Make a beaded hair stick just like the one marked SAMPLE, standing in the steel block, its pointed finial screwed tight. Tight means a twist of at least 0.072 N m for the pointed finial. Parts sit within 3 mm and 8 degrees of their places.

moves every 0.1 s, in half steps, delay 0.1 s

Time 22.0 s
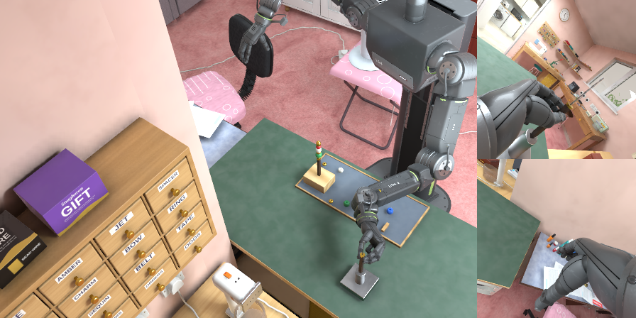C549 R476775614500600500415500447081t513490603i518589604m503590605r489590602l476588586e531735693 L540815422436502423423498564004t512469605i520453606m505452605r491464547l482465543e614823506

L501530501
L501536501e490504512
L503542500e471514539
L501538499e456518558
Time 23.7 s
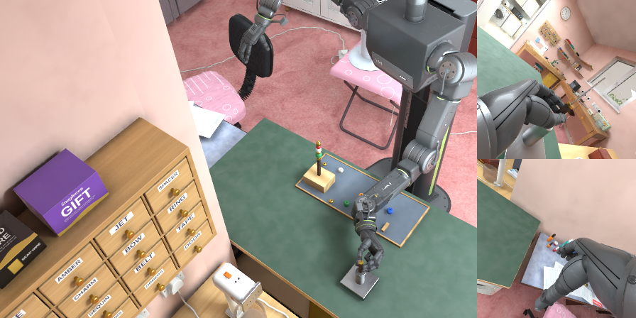C549 R475775614500600500415500447081t513490603i518589604m503590605r489590602l476588586e531735693 L540826422436502423423498564009t513471605i520451606m505450606r491464547l482465543e606827518

Lt500510499i500490499m500490499r500501504l500500502
Lt500511500i500489500m500489500r500501503l500502504
Lt500507500r500501505l501503504
Lm500497500r500501504l501502504
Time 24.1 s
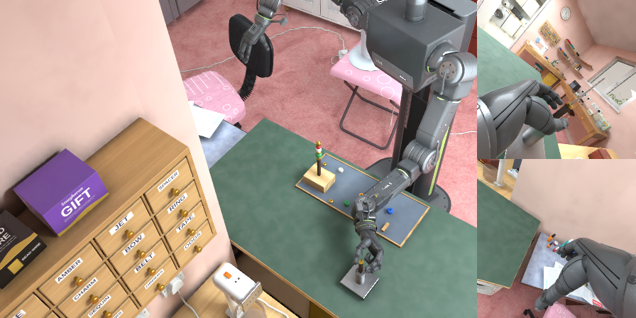C549 R476775614500600500415500447081t513490603i518589604m503590605r489590602l476588586e531735693 L540826422436502423423498564028t513481605i520441605m505440605r491465550l481466546e606827518

Lr500501504l501500503
Lr500500502l500500501
Lr500500502l500500501
Ll500500501
hold
L504498502
L514496512
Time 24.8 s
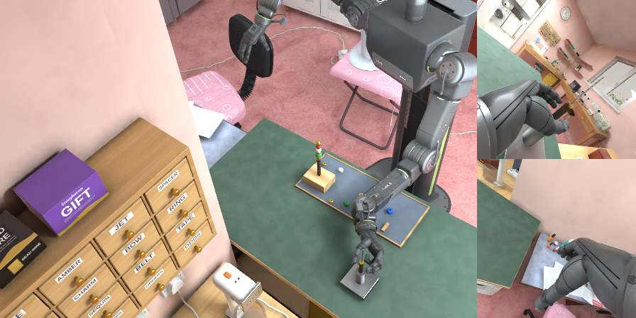C549 R476775614500600500415500447081t513490603i518589604m503590605r489590602l476588586e531735693 L540826422436502423423498564032t513483604i520439606m505439605r491466556l482467550e606827518

L522494523
L532492536
L537490542
L538476544
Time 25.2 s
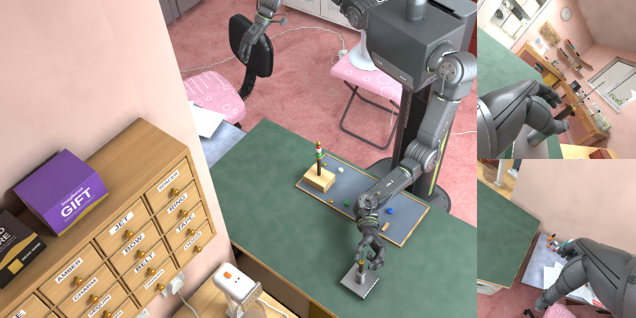C549 R475775614500600500415500447081t513490603i518589604m503590605r489590602l476588586e531735693 L542825425436502423423498564032t513483604i520439606m505439605r491466556l482467550e609829521

L537462542
L529456533
L522460523
L514472512
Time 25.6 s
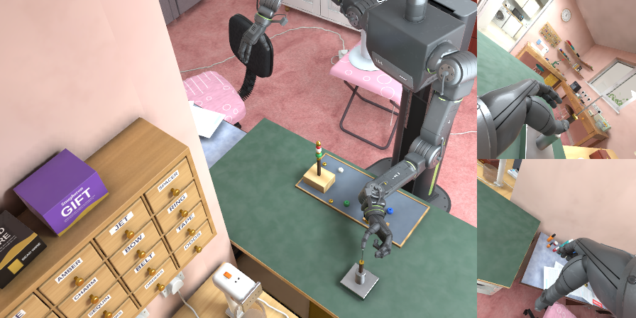C549 R476775614500600500415500447081t513490603i518589604m503590605r489590602l476588586e531735693 L548820432436503423423498564032t513483604i520439606m505439605r491466556l482467550e614832527

L507486504
hold
hold
hold
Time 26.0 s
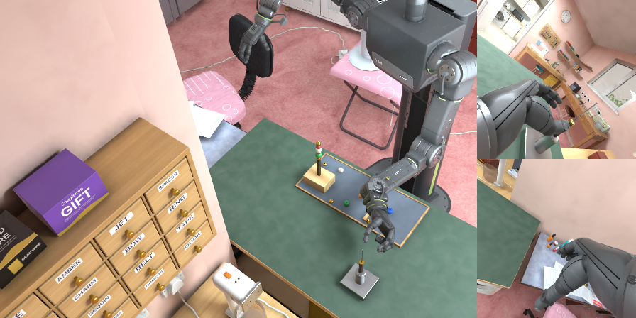C549 R475775614500600500415500447081t513490603i518589604m503590605r489590602l476588586e531735693 L550817433436502423423498564032t513483604i520439606m505439605r491466556l482467550e615833528

hold
hold
hold
hold
L504498499
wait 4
Lt500503501i499496501m500503499
Lt500511501i497487501m499514490
Lt500521501i496478500m499524473
Lt500524498i495477497m500520464
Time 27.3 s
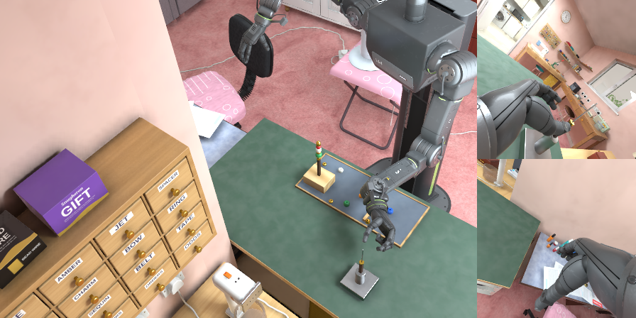C549 R476775614500600500415500447081t513490603i518589604m503590605r489590602l476588586e531735693 L550817433436502423423498564037t513489606i519430607m505448599r491466556l482467550e615833528

Lt500518497i495485497m501511469
Lm501502483
hold
Lm500500498
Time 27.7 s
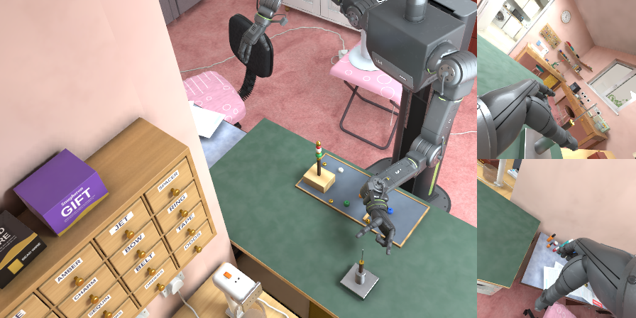C549 R476775614500600500415500447081t513490603i518589604m503590605r489590602l476588586e531735693 L550817433436502423423498564060t513510603i513412604m505463564r491466556l482467550e615833528

Lm500500499
L503500500499500499500t500492501i499503501
L501500504500504494500t500489499i499508501e512500492
L498502510500508489500t500486493i500512496
L497504517499516482500t500487487i500512491e539504488
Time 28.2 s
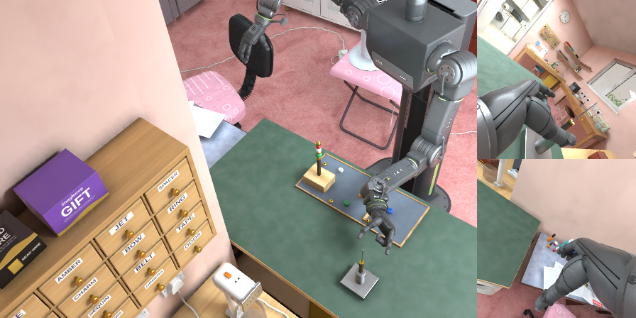C549 R475775614500600500415500447081t513490603i518589604m503590605r489590602l476588586e531735693 L550817433435503424424499565049t513502603i512417605m505463563r491466556l482467550e615833528

L497508523499522473500t500490488i500511486
L495510527498528466500t500489492i500509490
L494510528498530463500t501490497i501510495
L494508528498532463500t501489499i501510499
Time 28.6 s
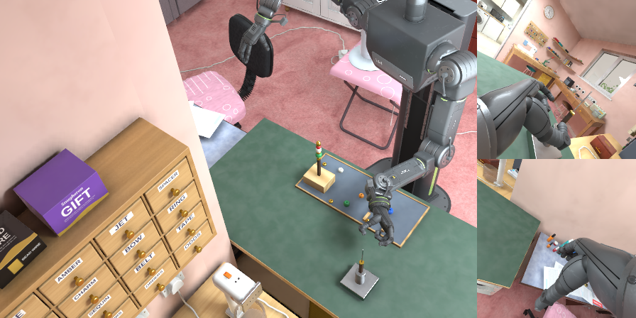C549 R476775614500600500415500447081t513490603i518589604m503590605r489590602l476588586e531735693 L548819437428513432433511574027t513488591i513432592m505463563r491466556l482467550e622833527

L492508529498532463500t501497500i501505500
L491508531500532462500i501505500
L491508531500532462500i501504500
L491510531500532462500t499500500i500504500
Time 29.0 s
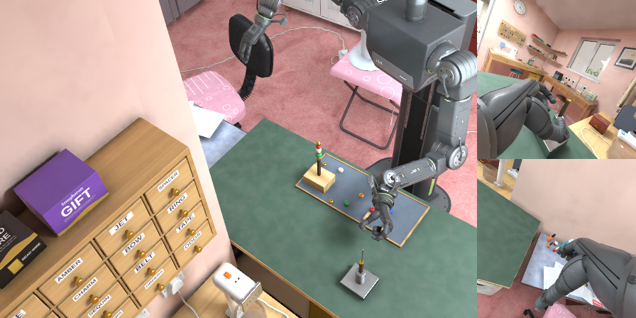C549 R476775614500600500415500447081t513490603i518589604m503590605r489590602l476588586e531735693 L546821443421529446451525584018t514482591i514440592m505463563r491466556l482467550e631833523

L492510529498532463500t500497500i500502500e555476448
L491510531498532463500e551470443
L491508531500532462500t501497499i501504499m500500499r500500499
L491508531500532462500t500499500i500500499m500500499r501500500
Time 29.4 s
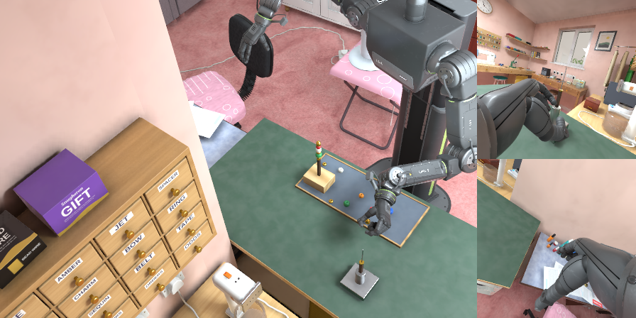C549 R476775614500600500415500447081t513490603i518589604m503590605r489590602l476588586e531735693 L544823448421546459473534590014t514480591i514443592m505463563r491466556l482467550e640830515

L491508531500532462500t500498499i500503499
L489508529500532462500t500499500i499498500m500500501
L488508531500532462500i500499501m500500501
L488508531500532462500r499500500
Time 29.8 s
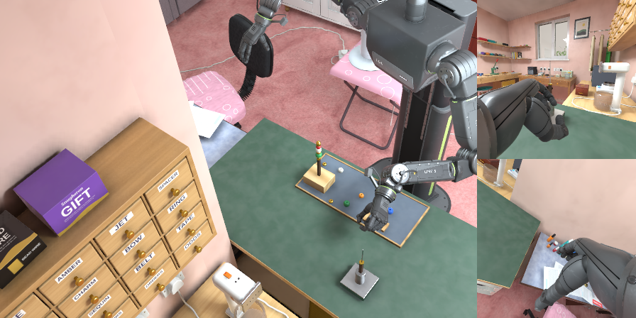C549 R476775614500600500415500447081t513490603i518589604m503590605r489590602l476588586e531735693 L542825454427563473498538593011t514478590i514445591m505463562r492466556l482467550e646824506

L488508531500532462500
L488508531500532462500
L488508531500532462500
L488508531500532462500
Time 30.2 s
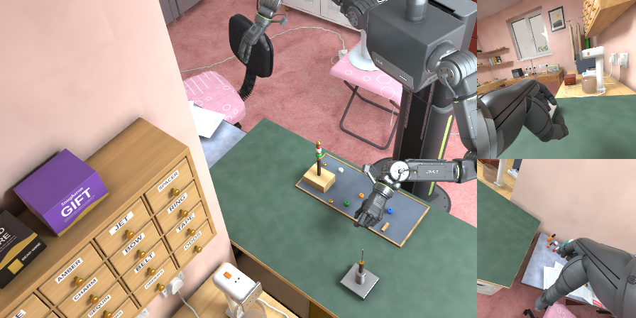C549 R476775614500600500415500447081t513490603i518589604m503590605r489590602l476588586e531735693 L540827460439577484523536590012t514478590i515444592m505463563r491466556l482467550e647817497

L488508531498532463500
L488510534497534467500
L488510534495540474500
L488510534493544481500e501462469
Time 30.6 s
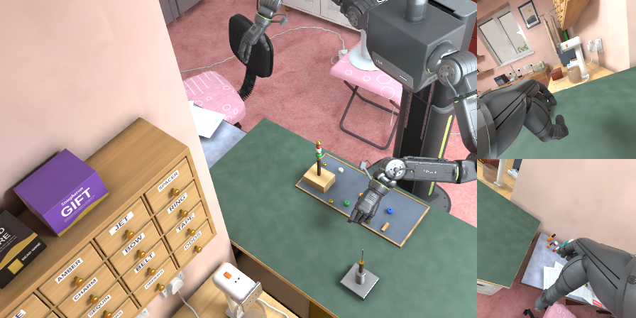C549 R476775614500600500415500447081t513490603i518589604m503590605r489590602l476588586e531735693 L538829465454588492546531583012t514478590i515444592m505463563r491466556l482467550e645810490

L488510534493546484500e502462470
L488510534492546486500e501464472
L489512535492546486500
L489512535490546487500
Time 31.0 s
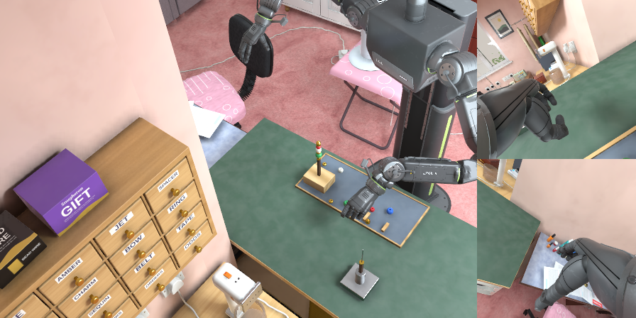C549 R476775614500600500415500447081t513490603i518589604m503590605r489590602l476588586e531735693 L536832471462592499568529567012t514478590i515444592m505463563r491466556l482467550e645804485

L488512534492548488500
L486510535492548488500
L486510535493546487500
L486510535493546487500
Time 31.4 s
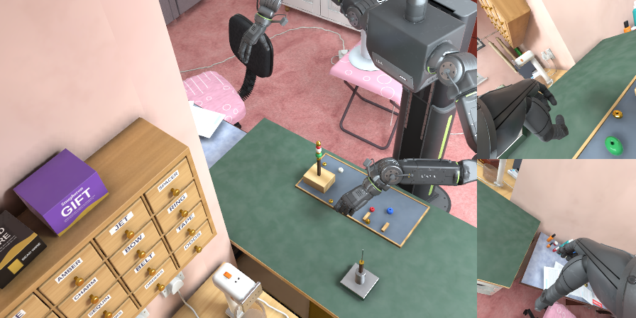C549 R476775614500600500415500447081t513490603i518589604m503590605r489590602l476588586e531735693 L534834477469595503586526544012t514478590i515444592m505463563r491466556l482467550e644800482

L488512536492546486500
L488512536490546487500
L488512536490546487500
L486510535492546488500
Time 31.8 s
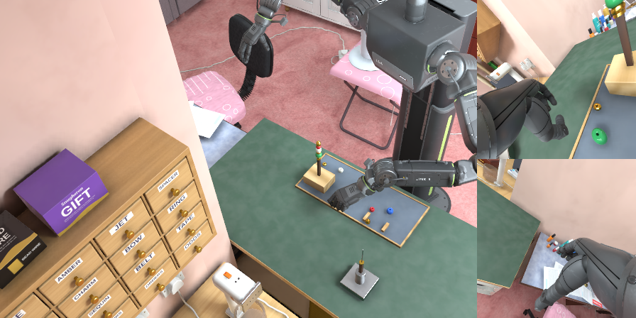C549 R476775614500600500415500447081t513490603i518589604m503590605r489590602l476588586e531735693 L532836483478598505596520519012t514478590i515444592m505463563r491466556l482467550e640797479

L486510535493548487500
L488510536492548486500
L488512536492546486500
L488512536490546487500
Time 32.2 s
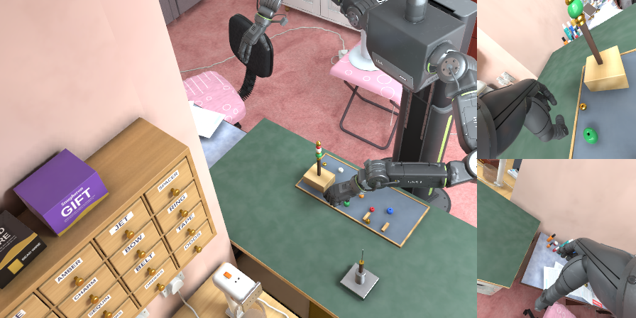C549 R476775614500600500415500447081t513490603i518589604m503590605r489590602l476588586e531735693 L530839489488599505599513492012t514478590i515444592m505463563r491466556l482467550e634795478

L488514536492546488500
L489514532492546488500
L491516528493544490500
L494512520496532493500
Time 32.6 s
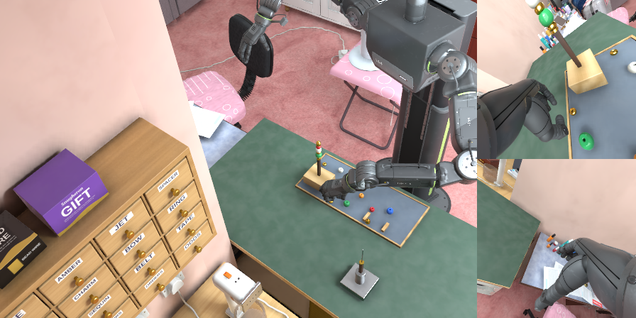C549 R476775614500600500415500447081t513490603i518589604m503590605r489590602l476588586e531735693 L528841495496600502594505465012t514478590i515444592m505463563r491466556l482467550e626795478

hold
L501500504
L503498503500502500500
hold
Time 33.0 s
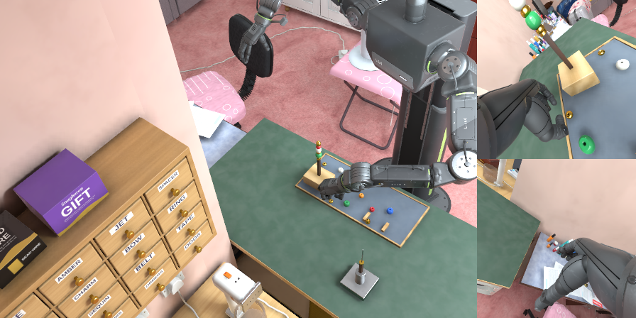C549 R476775614500600500415500447081t513490603i518589604m503590605r489590602l476588586e531735693 L528843496498600501590502456012t514478590i515444592m505463563r491466556l482467550e622796479

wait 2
L500506503499512499500
L500514506497524497500
L500516506497528497500
L500514506499522499500
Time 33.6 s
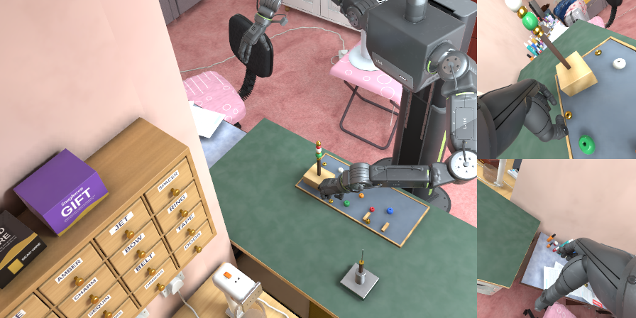C549 R476775614500600500415500447081t513490603i518589604m503590605r489590602l476588586e531735693 L528844497499600501587501450012t514478590i515444592m505463563r491466556l482467550e621796479

L501508501500514500500
L501504501500508500500
hold
hold
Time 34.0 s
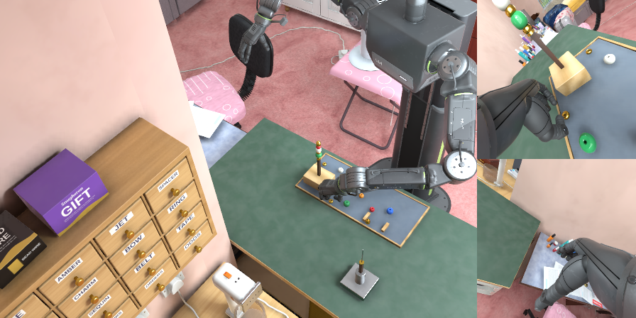C549 R476775614500600500415500447081t513490603i518589604m503590605r489590602l476588586e531735693 L527845497500600500581500442012t514478590i515444592m505463563r491466556l482467550e619797480

hold
L501508499500504500500
L500518497500508500500
L500530497500510500500
